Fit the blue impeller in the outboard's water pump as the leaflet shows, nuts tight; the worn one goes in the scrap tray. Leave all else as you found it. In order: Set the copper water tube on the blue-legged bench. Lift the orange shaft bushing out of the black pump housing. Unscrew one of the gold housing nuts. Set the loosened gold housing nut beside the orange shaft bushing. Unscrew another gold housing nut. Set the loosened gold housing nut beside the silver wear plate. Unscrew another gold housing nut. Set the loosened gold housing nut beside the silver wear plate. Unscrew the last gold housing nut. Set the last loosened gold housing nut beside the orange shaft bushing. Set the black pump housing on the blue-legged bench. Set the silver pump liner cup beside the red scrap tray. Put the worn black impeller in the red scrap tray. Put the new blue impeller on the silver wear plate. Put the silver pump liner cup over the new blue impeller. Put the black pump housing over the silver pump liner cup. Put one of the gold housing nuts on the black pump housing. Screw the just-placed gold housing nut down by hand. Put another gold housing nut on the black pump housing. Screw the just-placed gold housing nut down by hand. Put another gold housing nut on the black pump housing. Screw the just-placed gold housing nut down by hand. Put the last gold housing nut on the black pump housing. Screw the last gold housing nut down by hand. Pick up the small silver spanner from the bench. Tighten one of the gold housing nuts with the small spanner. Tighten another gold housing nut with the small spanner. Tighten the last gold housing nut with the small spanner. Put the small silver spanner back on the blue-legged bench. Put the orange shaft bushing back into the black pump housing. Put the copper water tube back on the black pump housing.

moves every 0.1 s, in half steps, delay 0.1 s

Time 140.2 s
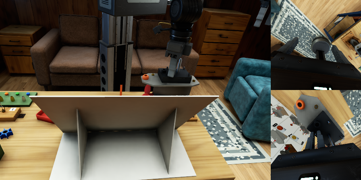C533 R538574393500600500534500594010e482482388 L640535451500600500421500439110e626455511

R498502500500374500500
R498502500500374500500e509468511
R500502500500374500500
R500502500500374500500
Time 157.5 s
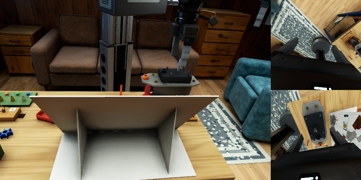C533 R543564400500600500513500401088e486471392 L640535451500600500421500439110e626455511

R500584500500500500500
R500560500
R500532500
hold
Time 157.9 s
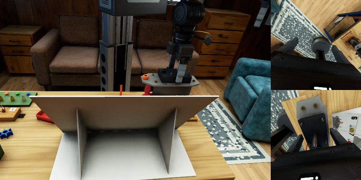C533 R543579400500600500513500401088e489482390 L640535451500600500421500439110e626455511

hold
R500502500
R500502500500500500460
R500502500500500500460
R500502500500500500460
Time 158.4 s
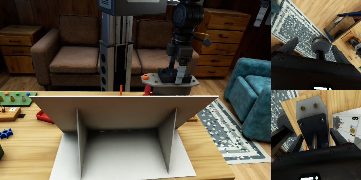C533 R543579400500600500513500401088e489483390 L640535451500600500421500439110e626455511

hold
R500502500500500500460
R500502500500500500490
R500502500500500500490
R500502500500500500490
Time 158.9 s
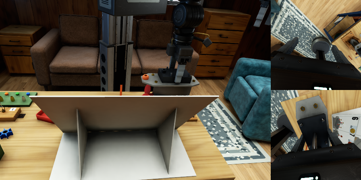C533 R543579400500600500513500401070e489483390 L640535451500600500421500439110e626455511

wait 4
R500472502
R500442500
R500416500
R498406502e485428515
